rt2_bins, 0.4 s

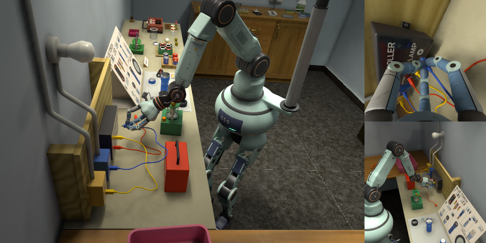R 537 -205 107, 63 -45 -64, -38 53 -76, 5, tips 0 -7 142, 11 4 144, -12 4 144. Base. Camera 1160 603 874, -62 -52 -59, -69 72 10

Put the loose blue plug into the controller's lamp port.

0 137 120 120 125 124 129 239 128 127 128 128 128 128 128 128 128 128 128 128
